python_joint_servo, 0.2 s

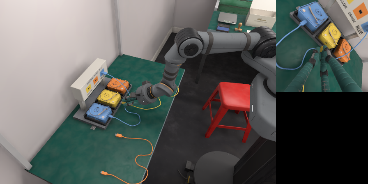R joints 39 -64 80 94 41 -49 100, 714 51 61, 74 0 -68, 67 -1 74, 15. Torso joints 857. Camera 373 676 880, 27 -64 -72, -92 -39 -1
arm.servo_j([0.678, -1.124, 1.398, 1.644, 0.719, -0.863, 1.739])
arm.gripper.move(0.015)
torso.move(0.857)

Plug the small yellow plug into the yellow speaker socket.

arm.servo_j([0.671, -1.103, 1.394, 1.629, 0.707, -0.846, 1.713])
arm.gripper.move(0.000)
